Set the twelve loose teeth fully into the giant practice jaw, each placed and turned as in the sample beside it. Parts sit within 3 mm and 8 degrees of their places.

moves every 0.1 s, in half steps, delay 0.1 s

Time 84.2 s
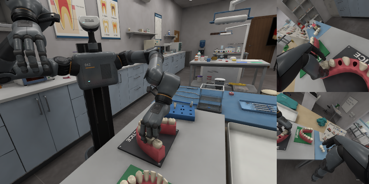C519 R422508358500600500547500412096t517487622i529606623m506607625r482607621e342516401 L505578357497600499561503579019t516479624i526431625m506455564r486457556e521511461

R503498503 L550460579496486504500t500501500m500501507r500502507e564442588
L562476601496482507500m500500506r500501506e569452611
L570490612494478508500m500500504r500500504e563462625
R501500501 L570498615494478508500m500500503r500500503e550472629
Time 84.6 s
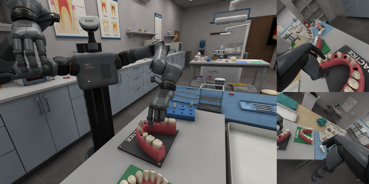C519 R422508359500600500547500412096t517487622i529606623m506607625r482607621e342516401 L515570372495600495552507585023t517481624i526427625m506457572r487460564e533500480

L566500614494480505500e536482626
R497500500 L567500612494480505500e525488625
L567500612493478507500
L569502614493478507500
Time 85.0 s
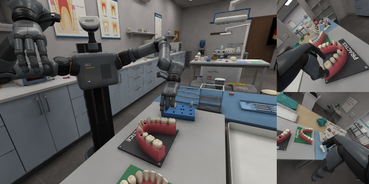C519 R422508359500600501547500412096t517487622i529606623m506607625r482607621e343516401 L530569397491599488537515592023t517481624i526427625m506457574r487460567e542495508

L569508614494478505500
L569512611494478505500
L562522604493482504500
L554530589494484503500
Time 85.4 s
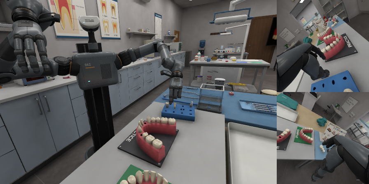C519 R422508359500600500547500412096t517487622i529606623m506607625r482607621e342516401 L544571422490597480520522596023t517481624i526427625m506457574r487460567e540498536

L538526561499488501500
L519516529500494500500
L507508510
L503502503
